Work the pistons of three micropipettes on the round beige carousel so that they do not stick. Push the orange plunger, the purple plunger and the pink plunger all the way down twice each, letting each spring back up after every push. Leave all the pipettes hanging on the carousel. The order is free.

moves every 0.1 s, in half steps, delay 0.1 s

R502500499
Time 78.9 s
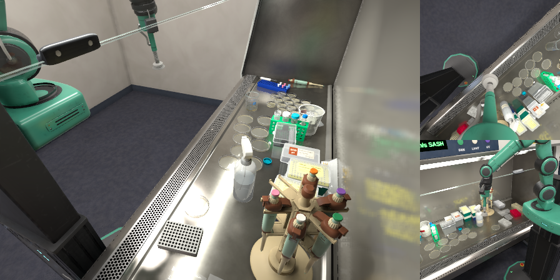C538 R453568444503599512587492548040e398458392

hold
R499506498e500506500
R499514498e500516500
R500522500e500524500
R502528499e500530500
R502534499e500534500
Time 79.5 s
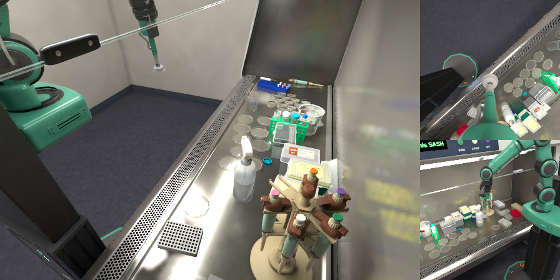C538 R453572444503599512587492548040e398461392

R501540497e500538500
R499546498e503542501
R500552500e503544503
R502548499e503544503
R502542499e500542500
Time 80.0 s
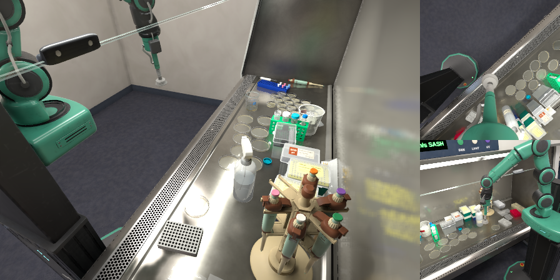C538 R453584444503599511587492548040e399472393

R502540499e499542498
R502538499e499542498
R502540499e499542498
R502540499e500542500
R499544498e500542500
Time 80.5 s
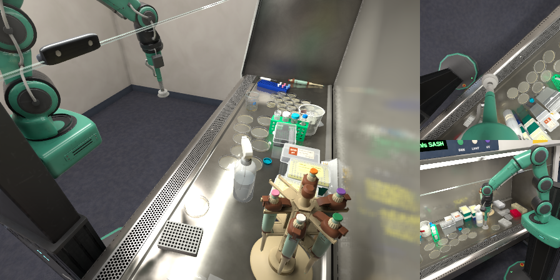C538 R453594444503599512587492548040e399484393

R499540498e500542500
R500540500e500540500
R502540499e500540500
R502540499e500540500
R502538499e500540500
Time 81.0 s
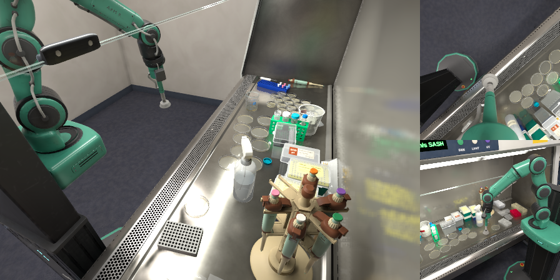C538 R453607444503599512587492548040e399495393

R502538499e500540500
R500542500e500542500
R500542500e500542500
R501538497e499540498
R501540497e500540500
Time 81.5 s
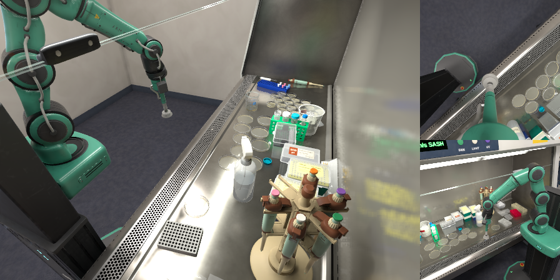C538 R453618444503599512587492548040e399506393

R502542499e500540500
R500540500e500540500
R500536500e497540499
R500538500e499542498
R502540499e500542500
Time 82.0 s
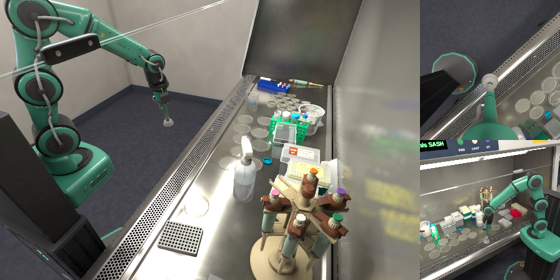C538 R453629444503599512587492548040e399517393

R502542499e500542500
R501542497e500542500
R499542498e500542500
R500540500e500540500
R500540500e500540500
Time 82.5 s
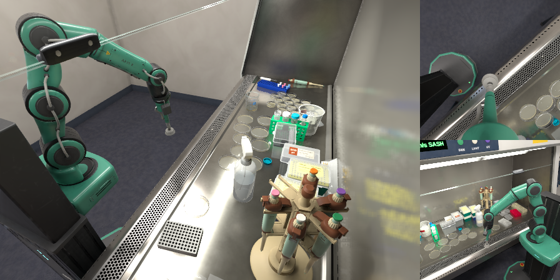C538 R453639443503599512587492548040e399529393

R502540499e500540500
R502540499e500540500
R502540499e500540500
R499540498e500540500
R499538498e499538498
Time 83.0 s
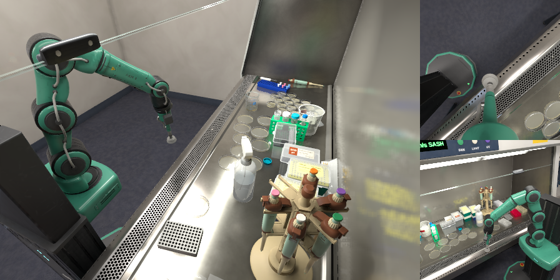C538 R453652444503599512587492548040e399540393

R502532499e497538499
R502526499e496538495
R502518499e497528497
R499512498e499516498
R500506500
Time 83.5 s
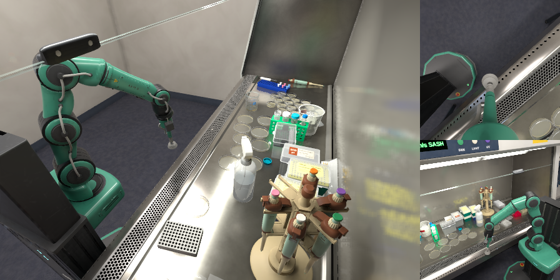C538 R453659444503599512587491548040e398550392

hold
hold
hold
R510486498503502497500
R522466494506504493500
R535448490508506490500
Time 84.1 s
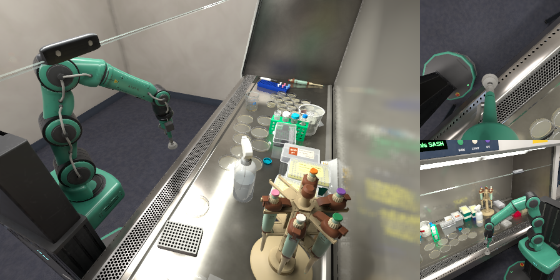C538 R454658444504599512588490547040e397550392

R545436488509508487500
R554424484510510482500
R558420478511512480500
R559420471512512479500
R561422465512514477500
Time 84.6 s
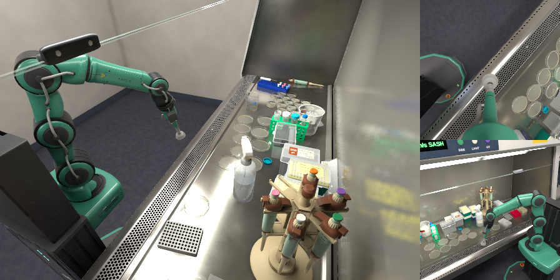C538 R466640440519596520589474539040e390548385

R560426464509514476500
R561428461509514476500
R561430456509516476500
R562432452507516477500
R558434449506516475500
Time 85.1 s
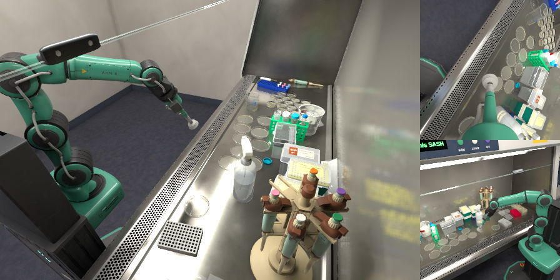C538 R482620429542587525585452523040e381548380

R558436445506516475500
R556438439504518476500
R557442437503518477500
R555444433503518477500
R553444429501518478500
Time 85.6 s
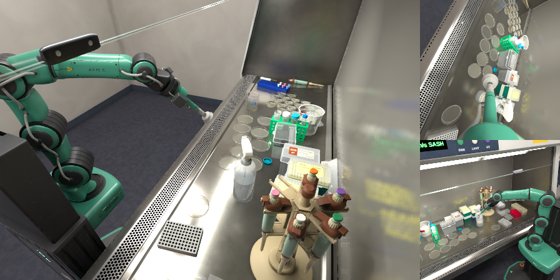C538 R497603413564574521574434508040e377548379

R550446427499518478500
R549450425499520478500
R547452421500520480500
R546454417498518481500
R543458412496518482500
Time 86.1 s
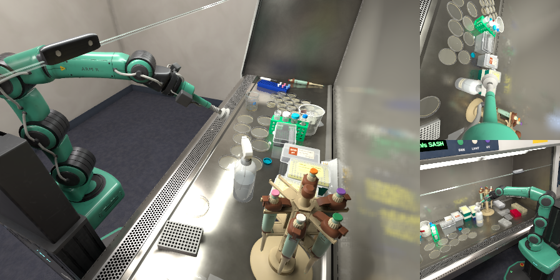C538 R510589395578561511562421497040e377548380

R540460409497520484500
R536464406496520486500
R534468405494520487500
R533472404495520489500
R530476398496520491500
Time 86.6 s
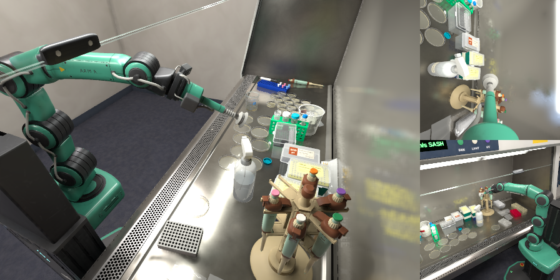C538 R521577368587548493548413490040e382548381

R527482395495520494500
R522488395494518496500
R518492395495518498500
R516496396496520500500
R511502405497518503500
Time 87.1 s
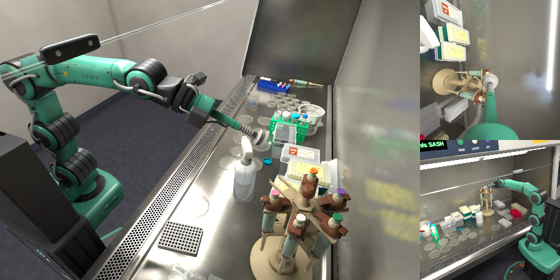C538 R527573340587544477541410486040e392548378

R506506418497514503500
R503506435497512503500
R501508449500510504500
R501506469
R501502482501504502500
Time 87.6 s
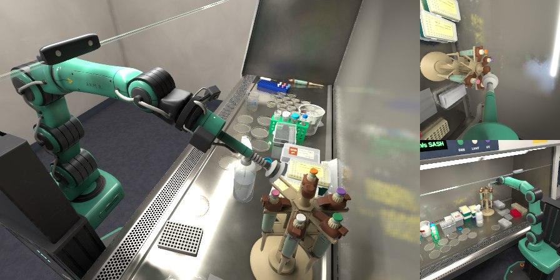C538 R529574319582547466543412482040e400550373

R499500494
hold
hold
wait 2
R500498504
hold
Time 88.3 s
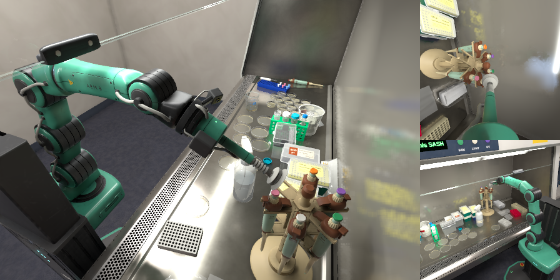C538 R529575316581547464543412480040e401550373

hold
R501500502
hold
R503502501
R510512502498498501500
R516524501499498503500
R513526500
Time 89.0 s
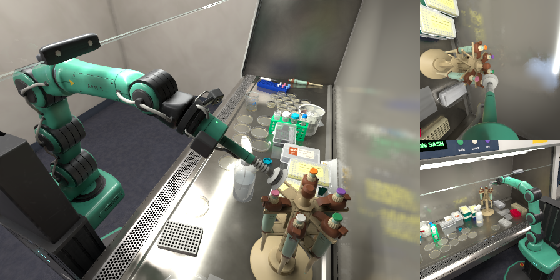C538 R530576316581547465543412481040e402550372

R507524501
R506526499
R512530497
R516544492
R516550492
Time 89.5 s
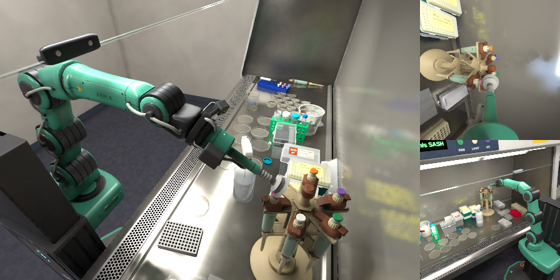C538 R533582316581548465544412481040e405551371

R512544497
R506534499
hold
hold
R497512503
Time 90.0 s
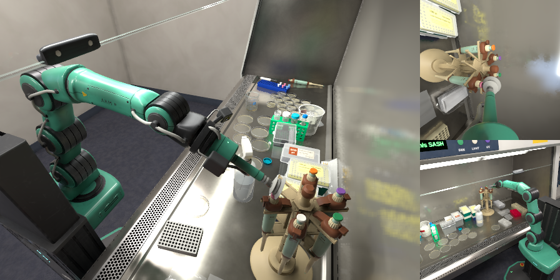C538 R535585315581547465543412482040e406552371

R488490508
R483478510
R484472508
R495476503
R504482498
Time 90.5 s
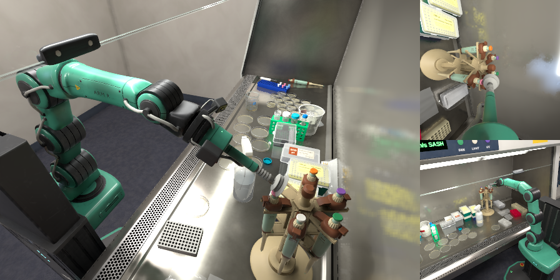C538 R531580317580548465545413481040e403551372

R504498498
R500514500
R504524500
R512530497
R517544494
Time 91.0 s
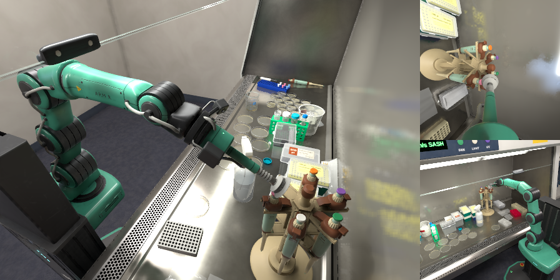C538 R532581316580548465544412481040e404551372

R517550494
R512546497
hold
hold
R498512505
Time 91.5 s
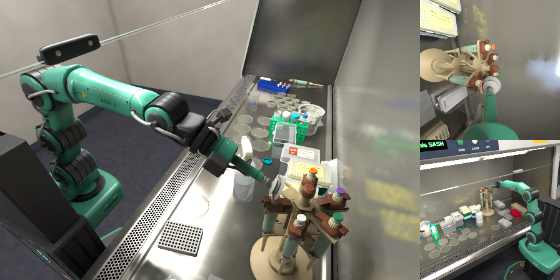C538 R535585315581547465543412482040e406552370

R488490508
R484476509
R489470509
R512468508
R542466505500498500500
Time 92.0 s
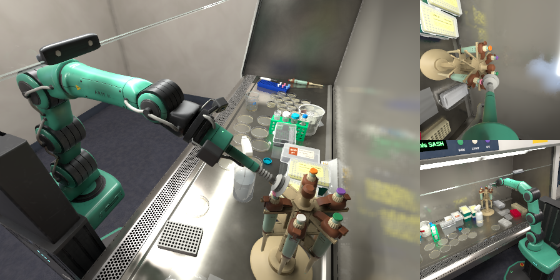C538 R532579316580548465545413481040e404551372

R574474503500494500500
R594484503499494498500
R603496503499494498500
R598504503499494498500
R574514503499494498500
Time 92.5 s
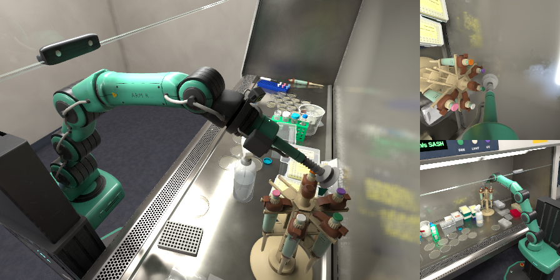C538 R554575317581549469546413483040e423560366

R546518503
R519516502
R505516502
R506520499
R514530496
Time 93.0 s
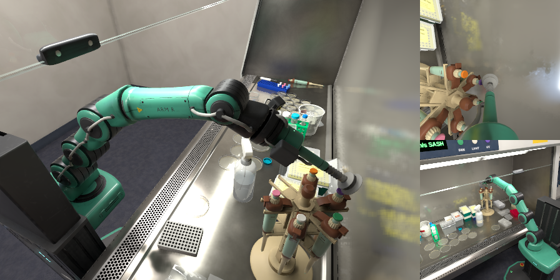C538 R563580317582548470546412484040e434569363

R517542494
R515548495
R510544498
R506534499
hold
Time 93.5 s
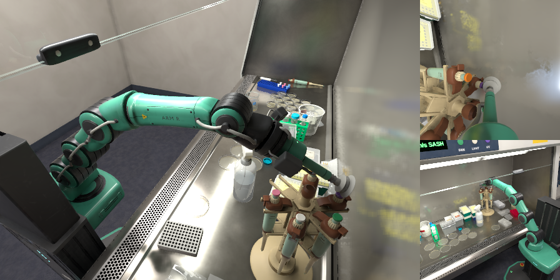C538 R566585316583546470544411485040e436570362

hold
R496510502
R487490506
R484476508
R485470507
R495476503
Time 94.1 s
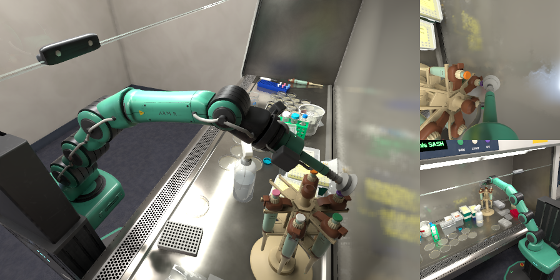C538 R564582317582548470546412484040e435569362

R503480497
R503498497
R500512500
R503524501
R508528498
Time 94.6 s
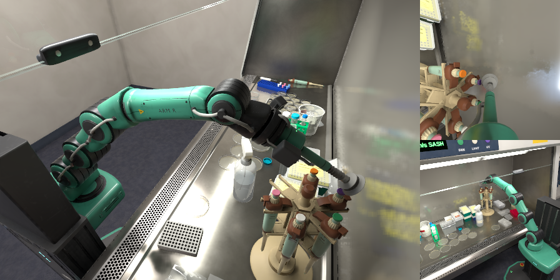C538 R564580316582548470546412484040e435570362

R515542495
R517550494
R512546497
hold
hold
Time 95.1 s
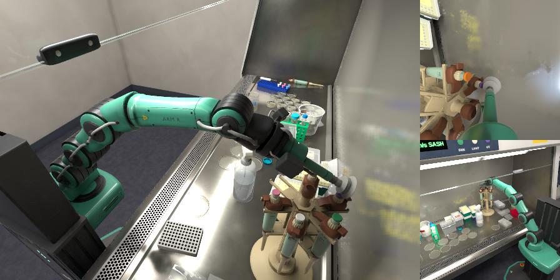C538 R566585315583547470544411485040e436571362

R495510504
R486490508
R482478508
R483470510
R484468518500498500500
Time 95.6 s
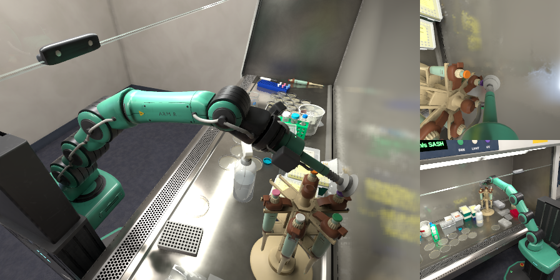C538 R564583316582548470545412484040e435569362

R483466530500496500500
R473478547501494502500
R468494561501494502500
R473506552501494502500
R483516534
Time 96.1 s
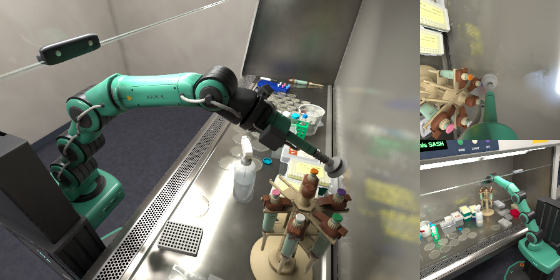C538 R558576326583549474547413485040e427562367

R492520517
R498520505
R506522499
R512528497
R515544495
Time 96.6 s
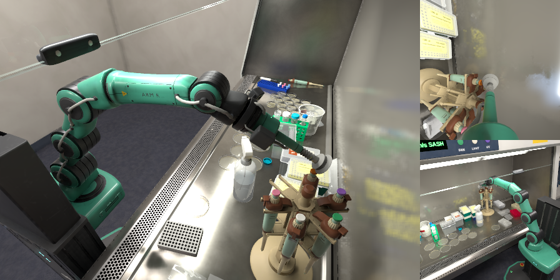C538 R556581330583549475547413486040e424560369

R515552495
R512546497
hold
hold
R495512503500498504500
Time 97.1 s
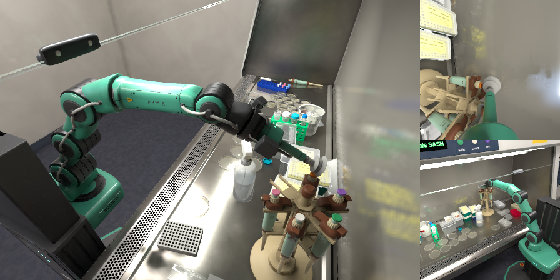C538 R559585329584548475546412486040e426561368

R486490504
R483476506
R485472505
R495476503
R506480499
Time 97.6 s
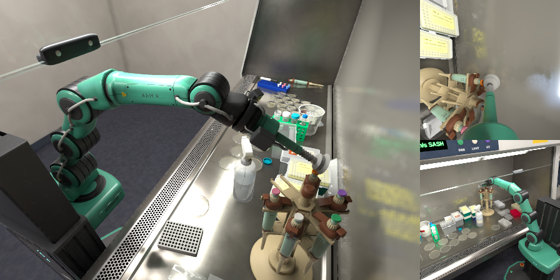C538 R556581330583550476548413487040e423559369

R506498499
R500514500
R504522498
R512530497
R516544497
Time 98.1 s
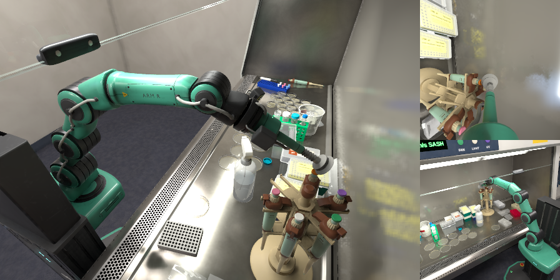C538 R557581330583549476548413487040e424560368

R516552497
R511546499
hold
R504534500
hold
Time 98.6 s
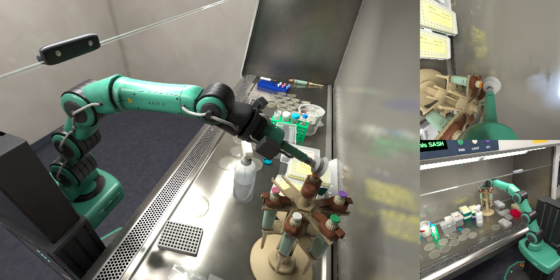C538 R559585329584548475546412487040e426561368

R503530501
R495512504
R487490506
R484476508
R484470508
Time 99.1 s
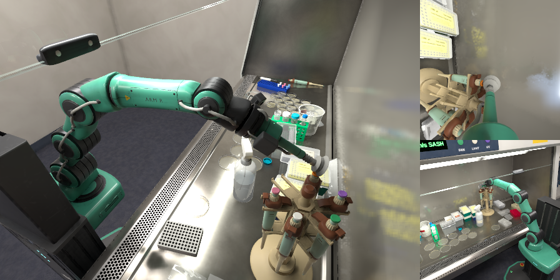C538 R558583329583550476548413487040e425561368

R482464513500498496500
R478456523498496492500
R465460543497494488500
R453468561497492488500
R449478567497492488500
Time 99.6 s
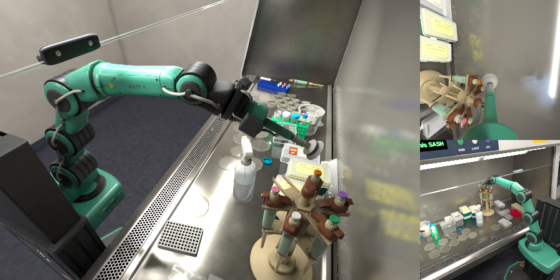C538 R551573336587544478543410489040e417556371

R453484566498492490500
R464492552499494494500
R475494538498496496500
R489498518
hold
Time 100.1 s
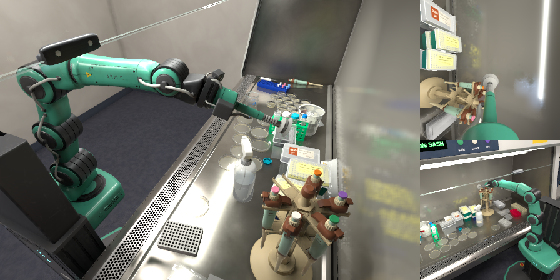C538 R541570350591537482537407494040e401550377

R501500502
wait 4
R499500498
hold
hold
hold
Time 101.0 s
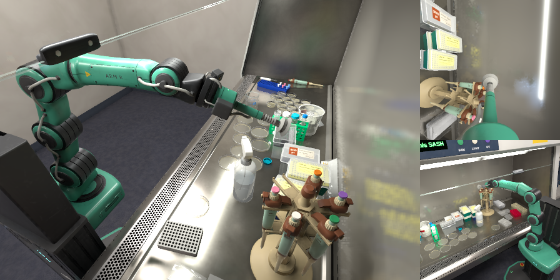C538 R540570350591537482537407494040e400550377

hold
hold
hold
hold
hold
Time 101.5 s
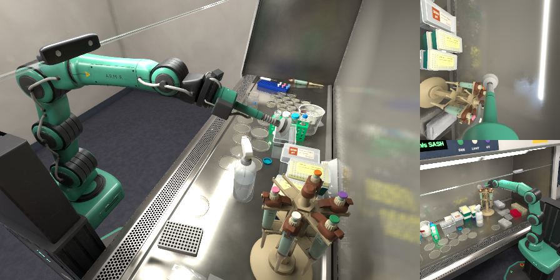C538 R540570350591537482537407494040e400550377

hold
hold
hold
hold
hold
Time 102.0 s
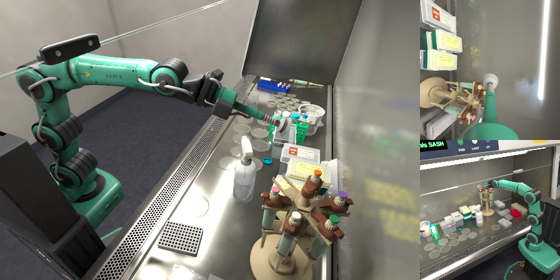C538 R540570350591537482537407494040e400550377

done
